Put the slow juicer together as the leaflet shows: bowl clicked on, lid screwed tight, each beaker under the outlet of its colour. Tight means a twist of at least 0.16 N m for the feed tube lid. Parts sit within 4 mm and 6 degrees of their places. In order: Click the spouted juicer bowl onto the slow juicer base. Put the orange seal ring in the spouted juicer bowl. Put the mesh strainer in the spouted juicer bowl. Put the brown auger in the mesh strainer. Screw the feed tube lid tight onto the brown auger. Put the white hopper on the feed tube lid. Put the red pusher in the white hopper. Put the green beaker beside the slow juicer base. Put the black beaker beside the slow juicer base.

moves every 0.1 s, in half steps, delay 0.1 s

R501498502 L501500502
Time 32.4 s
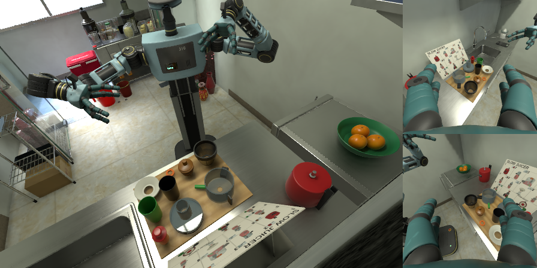C548 R406602387589545501496510401112t519434631i519566631m481566631r481434631e347618451 L506583437464535413407499538112t519566631i519434631m481434631r481566631e572623499

R501494502 L501494502
R501484504e502486499 L501484504e500486500
R499470504e500470498 L499470504e500472500
R499454504e500454498 L499454504e500456500
R499442504e505446495 L499442504e499446494
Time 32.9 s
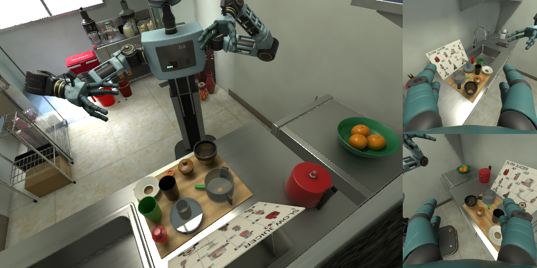C548 R406597387589545501496510401112t519434631i519566631m481566631r481434631e347614451 L506579437464535413407499538112t519566631i519434631m481434631r481566631e572619499

R501438504e506446493 L501438504e498444493
R501440502e505446495 L501440502e499444496
R501444502e503446497 L501446502e500448500
R501448502e502448499 L500448502e500450500
R499446504e502448499 L499446504e500448500
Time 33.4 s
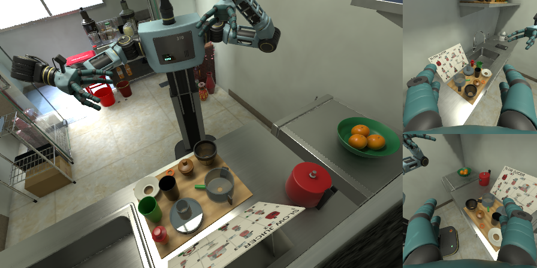C548 R407584387589545501496510401112t519434631i519566631m481566631r481434631e347602450 L506566437464535413407499538112t519566631i519434631m481434631r481566631e572606498

R499446504e502446499 L499446504e500448500
R499444504e502444499 L501444504e500446500
R501446504e500444498 L501446502e500448500
R501448502e502448499 L501448502e500450500
R501454502e500450500 L501454502e501456504
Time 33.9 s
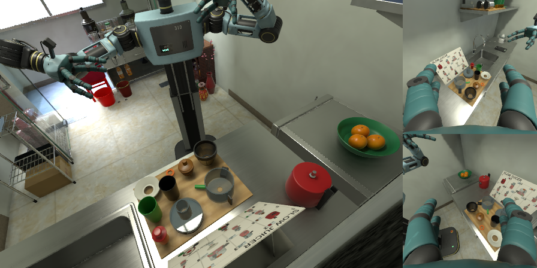C548 R406573387589545501496510401112t519434631i519566631m481566631r481434631e347590450 L506554437464535413407499538112t519566631i519434631m481434631r481566631e572594498

R501464502e500458502 L501464504e501464506
Le501480506
L499492504
R499496504
hold
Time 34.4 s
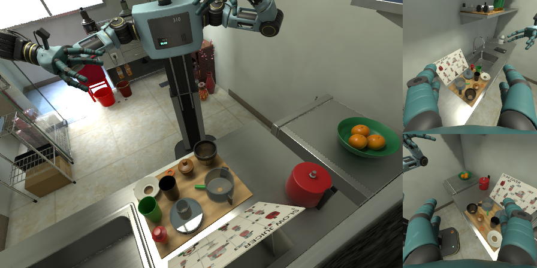C548 R406568387589545501496510401112t519434631i519566631m481566631r481434631e347585451 L506550438464535413407499538112t519566631i519434631m481434631r481566631e572590499

hold
hold
R501498504
B505501495
B513504486
B524507476
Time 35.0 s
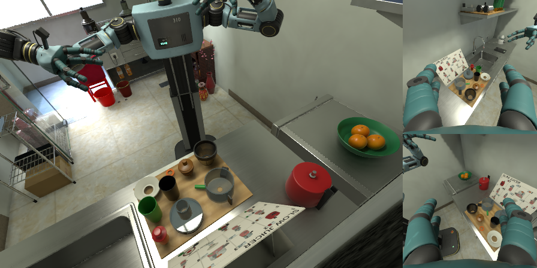C548 R405568388589545500495510401112t519434631i519566631m481566631r481434631e347584450 L505550437464534413408499539112t519566631i519434631m481434631r481566631e573590495

B534509467
B542510459
B548512453
B551512449
B552512448
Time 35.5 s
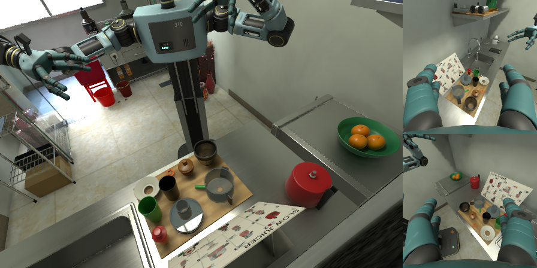C548 R395568374588545488481510402112t519434631i519566631m481566631r481434631e345584445 L501550409452535420414499551112t519566631i519434631m481434631r481566631e575590455

B550512450
B546512454
B540510460
B532508468
B523506477
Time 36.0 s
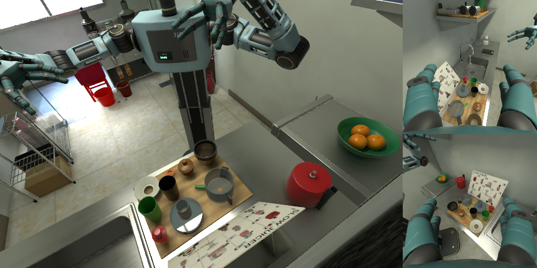C548 R379568362585545473465510407112t519434631i519566631m481566631r481434631e342585442 L489550379439535429424499565112t519566631i519434631m481434631r481566631e571590415

B512503488
hold
hold
hold
hold
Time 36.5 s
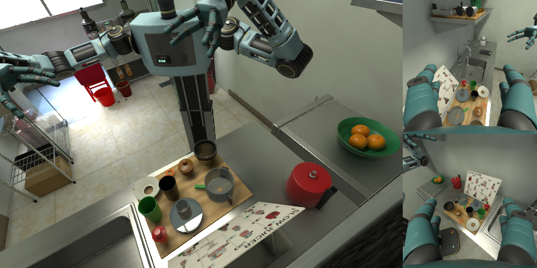C548 R376568362584545470462510408112t519434631i519566631m481566631r481434631e341585441 L486550375437534430426499567112t519566631i519434631m481434631r481566631e570590410

hold
hold
hold
hold
hold
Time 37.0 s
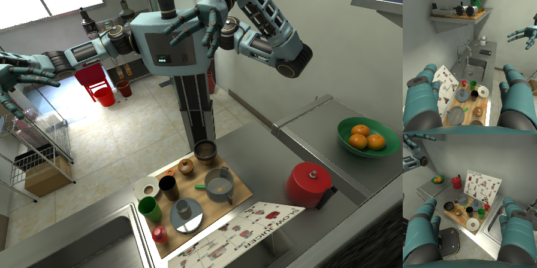C548 R376568360584545471463510408112t519434631i519566631m481566631r481434631e341584441 L486550374437535431426499567112t519566631i519434631m481434631r481566631e570590410

hold
hold
hold
Lt500502499i500498499m500498499r500502499
Lt500510495i500490495m500490495r500510495
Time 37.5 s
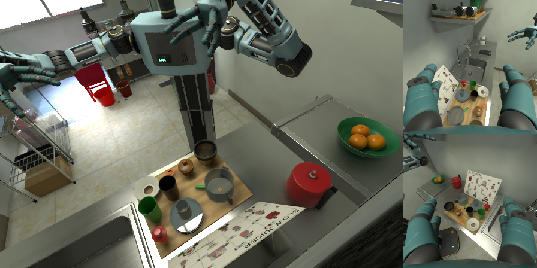C548 R376568361584545471462510408112t519434631i519566631m481566631r481434631e341584441 L487550374437535431426499567112t519566631i519434631m481434631r481566631e569590410

Lt500520489i500480489m500480489r500520489
Lt500524484i500475484m500475484r500525484
Lt500519486i500480485m500480485r500520485
Li500488490m500488490r500512490
hold
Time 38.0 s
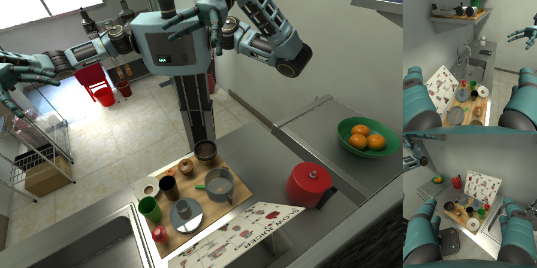C548 R376568361584545471462510408112t519434631i519566631m481566631r481434631e341584441 L487550374437535431426499567112t519592615i519409616m481409616r481591616e570590410

hold
hold
L499500506502500502500
L489504509507504509500
L472510515518510520500e498512500
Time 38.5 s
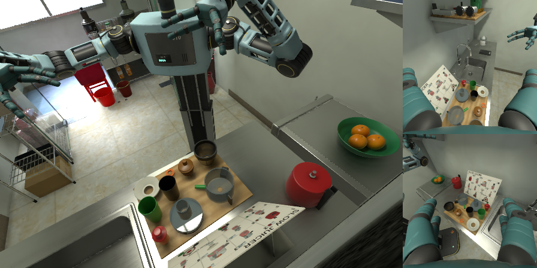C548 R376568361584545471462510408112t519434631i519566631m481566631r481434631e341584441 L486550375436535431426497567112t519594613i519407614m481407614r481593614e569590410

L450516524536518536500e498518502
L432518538556526550500e498520504
L419518551580532565500e496532504
L413508564604536579500e495538507
L416494572631538590500e493548509
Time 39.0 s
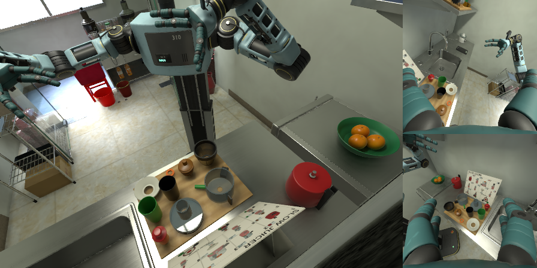C548 R376568361584545471462510408112t519434631i519566631m481566631r481434631e341585441 L470554383413529461451441564112t519594613i519407614m481407614r481593614e569595410

L429474568658540599500e492552515
L451452550685542602500e492558519
L478438515707544603500e491560523
L506436465725548605500e489562527
L532456408740550610500e490566533
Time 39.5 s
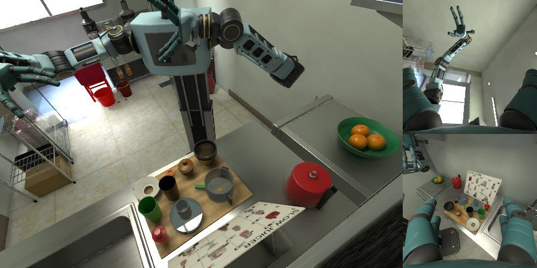C548 R376568361584545471463510408112t519434631i519566631m481566631r481434631e341584441 L460543392403475498521421443112t519594613i519407614m481407614r481593614e568606415

L554498353746550615500
L567562313747546621500
L576638298742536628500e487562548
L575716312734520631500e488558552
L572776351722500630500e492548553
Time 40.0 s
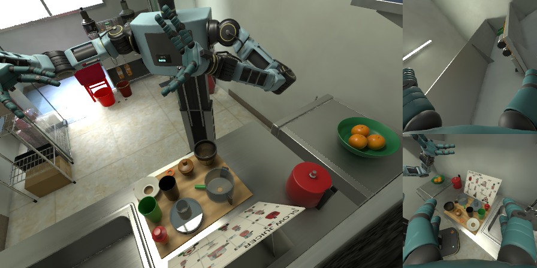C548 R376568361584545471463510408112t519434631i519566631m481566631r481434631e341585441 L474558352439453437485586450112t519594613i519407614m481407614r481593614e566618424

L566816408707480622500e492542553
L557828471689464607500e494536551
L552816528669450590500e493530547
L544782571649444570500e494524539
L537738596626444550500e494520533
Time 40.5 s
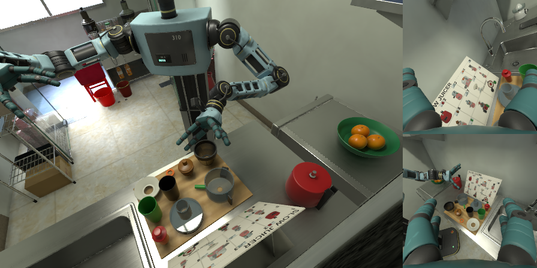C548 R376568361584545471463510408112t519434631i519566631m481566631r481434631e341584441 L487627345469535412419538544112t519594613i519407614m481407614r481593614e565626436

L532688605603448535500e493516527
L525638596579458521500e494512519
L518590572556470512500e495508511
L511548543533484504500
L506520519
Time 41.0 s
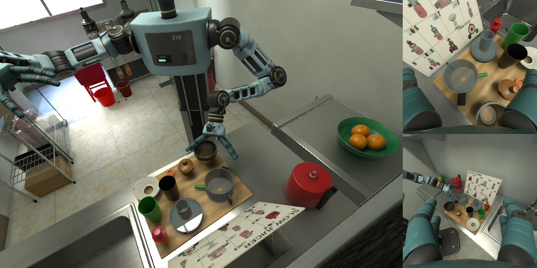C548 R376568361584545471463510408112t519434631i519566631m481566631r481434631e341585441 L492656362481573434404501529112t519594613i519407614m481407614r481593614e565628441

hold
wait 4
L502500504
hold
L502500504
L502498504
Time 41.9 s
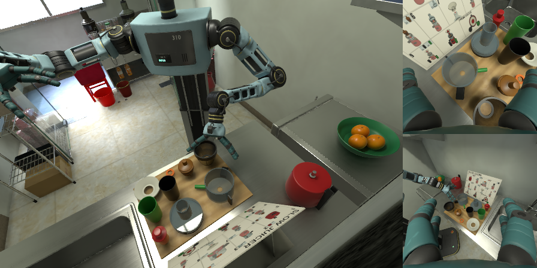C548 R376568361584545471462510408112t519434631i519566631m481566631r481434631e341584441 L493658363482576437404500528112t519594613i519407614m481407614r481593614e565628441

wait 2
L501508506500490500500t500493505i500507505m500507505r500493505
L499518508502480500500t500487509i500513509m500513509r500487509
L497528510502468502500t500487508i500513508m500513508r500487508
L497528508500460502500t500494504i500510507m500510507r500490507
L497528508500456500500t500498501i500502501m500502501r500498501
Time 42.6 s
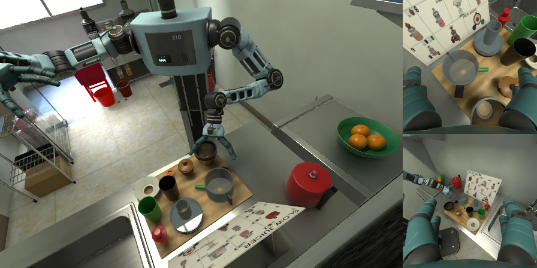C548 R376568361584545471462510408112t519434631i519566631m481566631r481434631e341584441 L492661365490576436401499515112t519581622i519418621m481418621r481582621e559633443

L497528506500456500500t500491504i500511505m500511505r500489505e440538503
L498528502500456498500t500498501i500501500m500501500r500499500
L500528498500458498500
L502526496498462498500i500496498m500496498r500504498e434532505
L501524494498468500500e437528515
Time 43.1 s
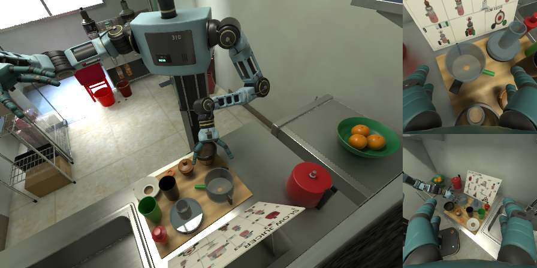C548 R376568361584545471462510408112t519434631i519566631m481566631r481434631e341584441 L492668365512576436402500482112t519578623i519422624m481422624r481578624e546641444

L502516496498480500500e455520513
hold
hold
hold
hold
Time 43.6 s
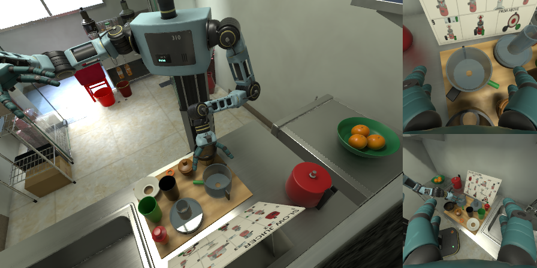C548 R375568361584545471462510408112t519434631i519566631m481566631r481434631e341585441 L492670364519576437404500471112t519579623i519421623m481421623r481579623e540644446

hold
hold
L503520506504500502500
L503542508508500501500
L506554497508500501500
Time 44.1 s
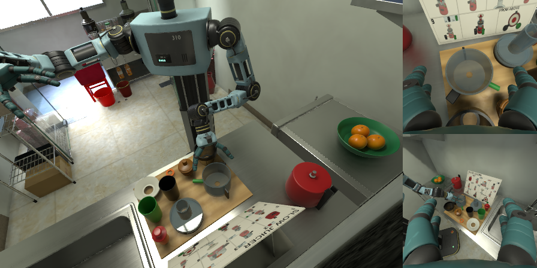C548 R375568361584545471463510408112t519434631i519566631m481566631r481434631e341585441 L492673364519577439404500471112t519579623i519421623m481421623r481579623e540644447

L510552483506500501500
L513550472
L513546468
L511540471e480504500
L509532477e480506502
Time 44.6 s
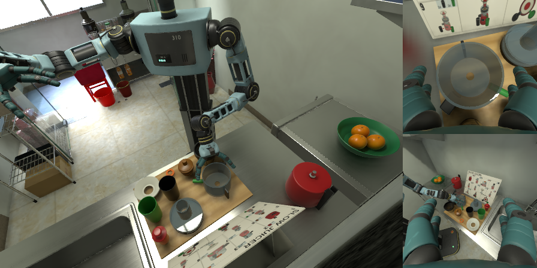C548 R376568361584545471462510408112t519434631i519566631m481566631r481434631e341585441 L494685358519579441404501471112t519579623i519421623m481421623r481579623e538644445

L509522487
hold
hold
hold
Lt500494504i500507504m500507504r500493504
Lt500488508i500513508m500513508r500487508
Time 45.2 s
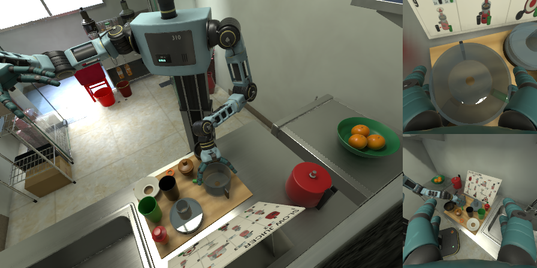C548 R376568361584545471462510408112t519434631i519566631m481566631r481434631e341585441 L495687356518579441404500471112t519579623i519421623m481421623r481579623e536645446

Lt500488508
Lt500488504i500511505m500511505r500489505
L502500502t500493503
Lt500480505i500529507m500528507r500472507
Lt500467506i500550505m500549505r500451505
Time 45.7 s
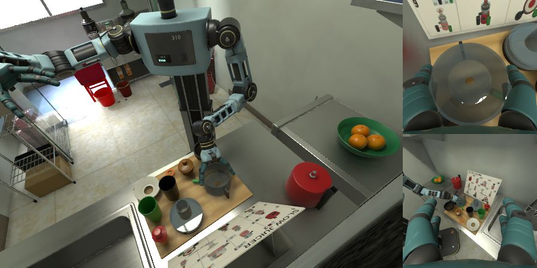C548 R375568361584545471462510408112t519434631i519566631m481566631r481434631e341585441 L495687357518579441404500471112t519570629i519429628m481430629r481570629e536645446

Lt500462505i500557503m500555503r500445503
L504498502
L508478501
L518452500i500555503
L544426495
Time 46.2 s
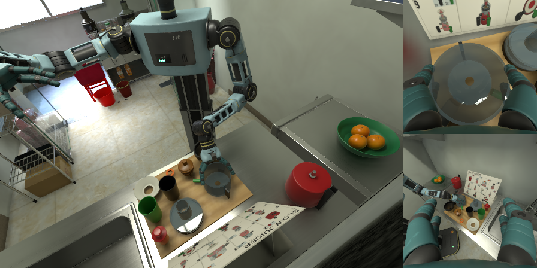C548 R376568361584545471463510408112t519434631i519566631m481566631r481434631e341585441 L496684356518579441404500471112t520567629i519432629m481433629r481567630e537645446

L574414492e550482494
L599414487500502500500e568472496
L613420485e574466500
L619426483e573464504
L621428482500502500500e571462504
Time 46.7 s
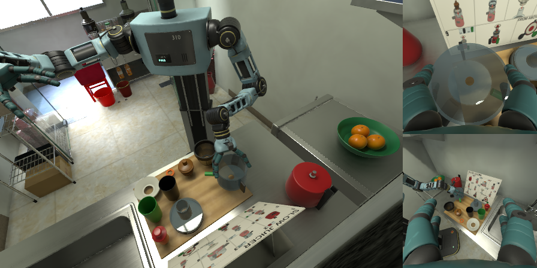C548 R376568361584545471463510408112t519434631i519566631m481566631r481434631e341584441 L516667354517579441404500472112t520567629i519432629m481433629r481567630e551639447

L621430482e567460505
L621428482500502498500e563458505
L619430483e557456504
L621432482500502498500
L623440482
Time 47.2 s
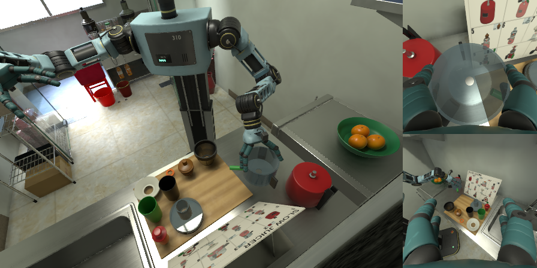C548 R376568361584545471463510408112t519434631i519566631m481566631r481434631e341584441 L542652349516579441403500474112t520567629i519432629m481433629r481566630e565630449

L627450484500502498500
L631460485
L633468485500502498500e529470507
L633478487e525472503
L627488488t498464506i501555503m501553503r501448503e522474498
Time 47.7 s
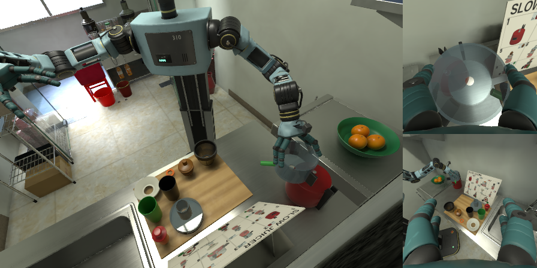C548 R376568361584545471462510408112t519434631i519566631m481566631r481434631e341585441 L571644345514579441403500476112t520566629i519432629m481433629r481566630e571623451

L602506491e512484497
L568518494
L534518498
Li501555503m501553503r501448503
Li501555503m501553503r501448503
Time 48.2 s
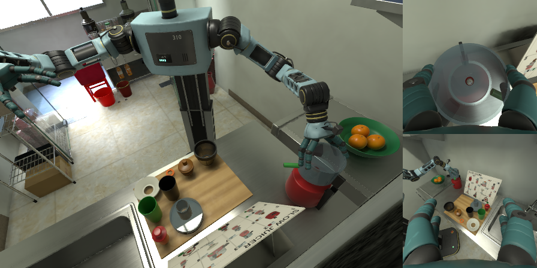C548 R376568361584545471462510408112t519434631i519566631m481566631r481434631e341584441 L586646343515579440403500476112t519567629i519432629m481433629r481566630e573621450

Li501555503m501553503r501448503
L498498504i501556503m501553503r501448503
Li501556503m501553503r501448503
Li501556503m501553503r501448503
L498498504i501556503m501553503r501449503
Li501556503m501553503r501449503
Li501556503m501553503r501449503
Li501556503m501553503r501449503
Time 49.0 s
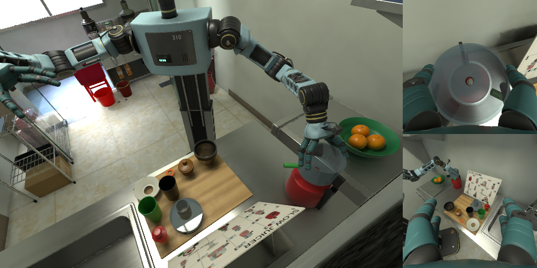C548 R376568361584545471462510408112t519434631i519566631m481566631r481434631e341584441 L585646343515579441403501476112t519567629i519432629m481433629r481567630e573621451

L498496502i501556503m501553503r501449503
Li501556503m501553503r501449503
Li501556503m501553503r501449503
L498510504498502500500i501556503m502553503r502449503
L496530504496502500500i502556503m502553503r502449503
L495544507i502556503m502553503r502449503
L497544506i502556503m502553503r502449503
L496536504498500500500i502556503m502553503r502449503
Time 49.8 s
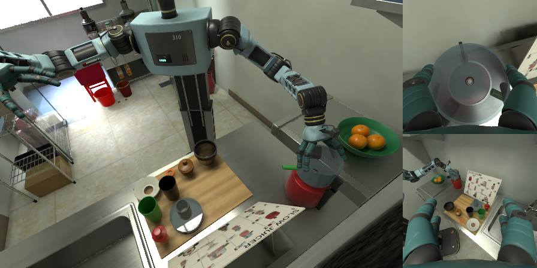C548 R376568361584545471462510408112t519434631i519566631m481566631r481434631e341584441 L585652343515578439403500477112t519567629i519432629m481433629r481567630e571624452

L498528502i502556503m502553503r502449503
L498524502i502556503m502553503r502449503
L498520504i502556503m502553503r502449503
L498518502i502556503m502553503r502449503
L498524502i502556503m502553503r502449503
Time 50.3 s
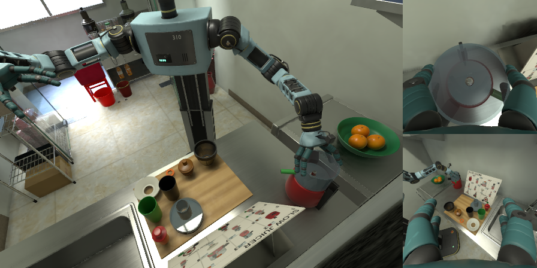C548 R376568361584545471463510408112t519434631i519566631m481566631r481434631e341584441 L585657343515577438403500477112t519567629i519432629m481433629r481566630e569625453

L498526502i502556503m502553503r502449503
Lt500464505i500555503m500554502r500446502
L500518502
L498510502
L498500502e504496504
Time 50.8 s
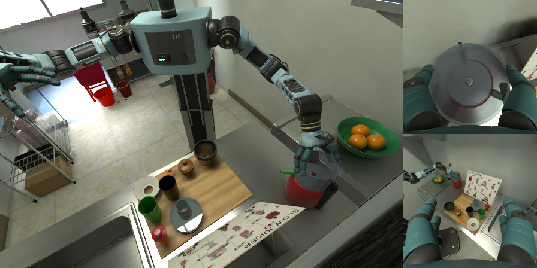C548 R376568361584545471463510408112t519434631i519566631m481566631r481434631e341584441 L585657343515577439403500477112t520566630i519431629m481433629r481566630e569625452

L498492502
L498488502
hold
L498488502
hold
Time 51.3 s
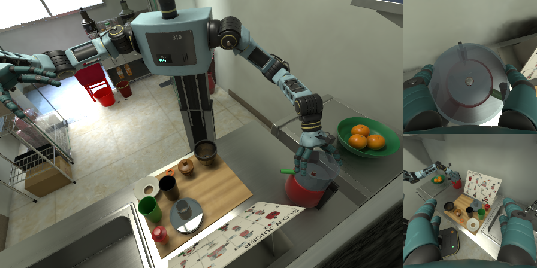C548 R376568361584545471462510408112t519434631i519566631m481566631r481434631e341584441 L585657343515578439403500477112t520566630i519431629m481433629r481566630e570625453

hold
hold
L496496504500500500500
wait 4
L498496504
hold
hold
Lt499475505i500539506m500538506r500462505
Lt500493502i500511503m500511503r500489503
Lt500501500i500499499m500499500r500501500
Lt500503500i500497498m500497500r500503500
L498496504t500506498i500495497m500495499r500506498
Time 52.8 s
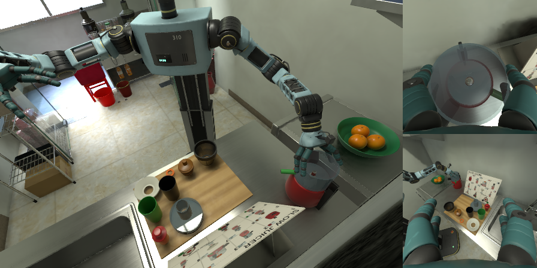C548 R376568361584545471462510408112t519434631i519566631m481566631r481434631e341584441 L585657343514578439403500477112t520568629i519430628m481431628r481567629e570625453

Lt499512493i500485491m500490494r500511493
Lm500491494r500511493
Lt499505497i500493496m500494496r500506496
L498496504t500499501i500502502m500500499r500501500
L497480512i500507504m500502501r500498501
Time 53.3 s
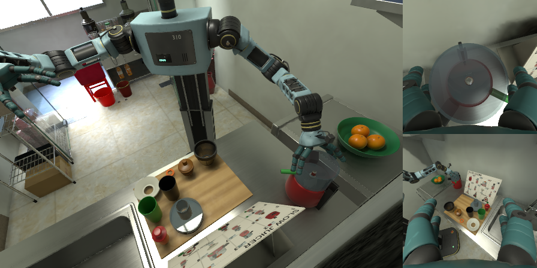C548 R376568361584545471462510408112t519434631i519566631m481566631r481434631e341584441 L585657344515578439403500477112t519580623i519416620m481420623r481579623e570625453

L497462523t500498501i500506504m500503502
L494442537
L491430545m500501501
L489428549
L489436544
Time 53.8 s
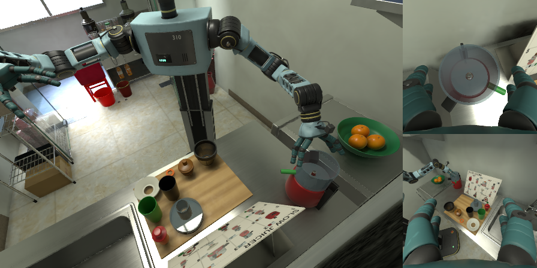C548 R376568361584545471463510408112t519434631i519566631m481566631r481434631e341584441 L583647350515578439403500477112t519577625i519423624m481423624r481577624e571624458

L493458529
hold
hold
hold
hold
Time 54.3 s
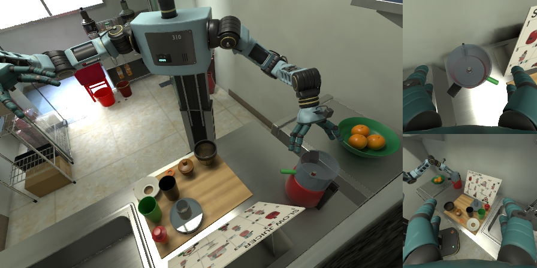C548 R376568361584545471462510408112t519434631i519566631m481566631r481434631e341584441 L582640354515578439403500477112t519577625i519423625m481423624r481577624e571623460

L479504506500502500500t500493505i500508505m500508505r500494504e502496504
L453508509504506498500t500488507i500513507m500513507r500489507
L417516513507510493500t500487506i500513506m500513506r500489507
L393522514511516491500t500486503i500512503m500512503r500489504
L377526516515520488500t500489501i500510501m500510501r500488502
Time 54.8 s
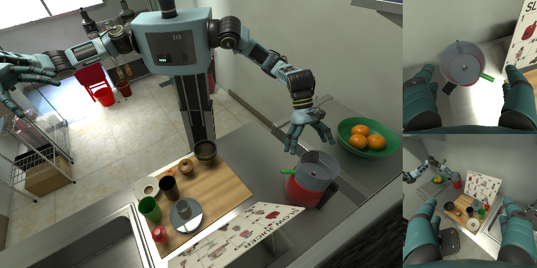C548 R376568361584545471462510408112t519434631i519566631m481566631r481434631e341584441 L573642356514579441402503480112t519565631i519434630m481434630r481568630e571623460

L371528517517524488500t500489499i500513500m500513500r500489500e513488470
L371528519519526488500t500489500i500512500m500512500r500488500e515484458
L371530519521530490500t500489500i500512500m500512500r500489500e512484444
L371530521521532490500t500488500i500512500m500512500r500488500e504490431
L371530521523534487500t500489500i500512500m500512500r500488500e491500422
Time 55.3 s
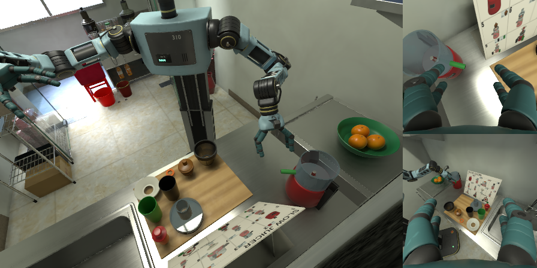C548 R376568361584545471462510408112t519434631i519566631m481566631r481434631e341584441 L544649359512585449401514500080t519547631i519451631m481451631r481551631e573621451

L371530521523536487500t500489500i500512500m500512500r500489500
L371528519523538489500t500488500i500512500m500512500r500489500
L371528519523538491500t500488500i500512500m500512500r500488500
L371526517523540491500t500488500i500512500m500512500r500488500
L371526517525540491500t500495500i500511500m500511500r500488500
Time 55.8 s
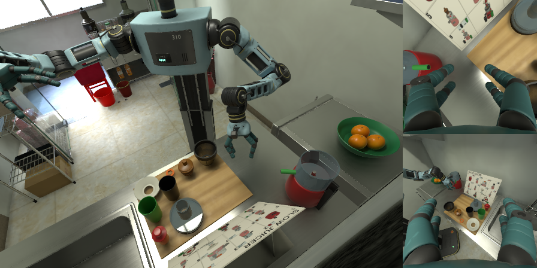C548 R376568361584545471462510408112t519434631i519566631m481566631r481434631e341584441 L516655363509592461407522529045t519529631i519468631m481468631r481535631e563627434

L373526516523540493500t500495500i500505500m500505500r500493500
L373526518524540495500i500504500m500504500r500494500
L373528518524540497500t500497499i500503499m500503499r500497499
L371528519524540497500t500494498i500510497m500510497r500491497
L373530518522540498500t499500500i500501500m500501500r500498500e406506450
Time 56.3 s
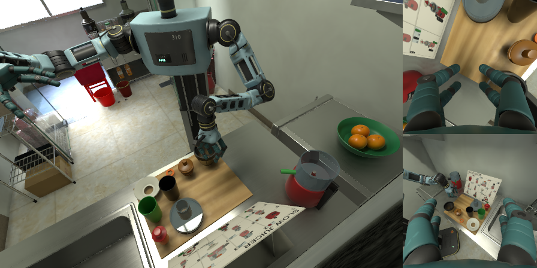C548 R376568361584545471462510408112t519434631i519566631m481566631r481434631e341584441 L488662366505597477421518559030t519522631i519477631m481476631r481525631e542633420

L373532518520538500500t500501501e405502456
L375534518518536502500t500503501e405498462
L375536518518534502500
L377538518517532504500
L379546518515528504500
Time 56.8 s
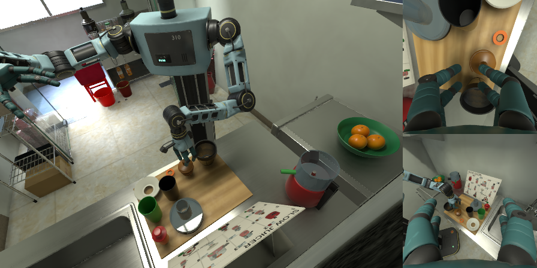C548 R375568361584545471462510408112t519434631i519566631m481566631r481434631e341584441 L459670370503600491442509581029t519523631i519477631m481477631r481523631e520632412

L387552517513524505500
L413554512509518505500
L443550509505514506500
L474534505
hold
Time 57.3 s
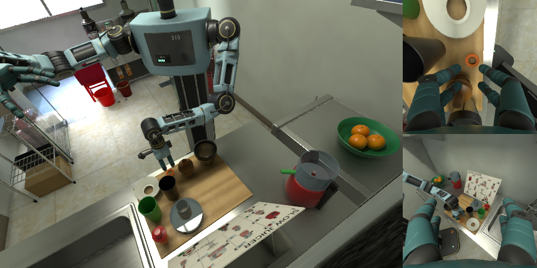C548 R375568361584545471462510408112t519434631i519566631m481566631r481434631e341584441 L438681373501600499455501589030t519523631i519477631m481477631r481523631e505630411

L502504502500500502500
L502500502
L502500502
L502504502
L502522504
